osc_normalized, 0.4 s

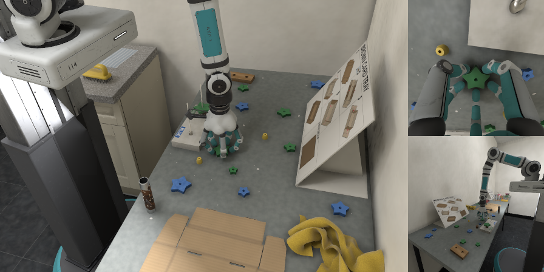R 429 196 820, 0 -1 -100, 64 77 -1, 50, tips 0 -33 146, 31 -10 146, 19 27 146, -19 27 147, -31 -10 146. Base. Camera 818 -552 1568, -40 66 -64, 88 46 -7

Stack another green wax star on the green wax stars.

[-0.006, -0.003, -0.031, 0.004, -0.004, 0.000, 0.51, 0.000, 0.040, 0.000, -0.020, 0.007, 0.001, -0.021, -0.025, 0.000, 0.023, -0.034, 0.000, 0.039, 0.013, 0.000, 0.000, 0.000, 0.000]
